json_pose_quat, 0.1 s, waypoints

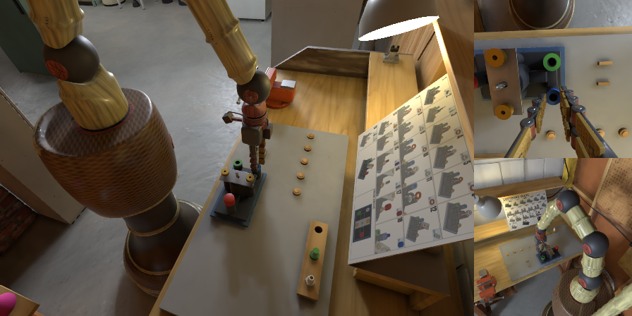R 440 -268 890, 0 0 -100, 64 77 0, 24. Base. Camera 244 -775 1522, 17 65 -74, 94 -34 -8
{"arm": {"position": [0.440, -0.268, 0.890], "rotation": [0.002, -0.339, -0.941, 0.000], "gripper": 0.024}, "base": [0.000, 0.000, 0.000]}

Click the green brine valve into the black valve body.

{"arm": {"position": [0.441, -0.279, 0.920], "rotation": [0.001, -0.339, -0.941, 0.001], "gripper": 0.035}, "base": [0.000, 0.000, 0.001]}
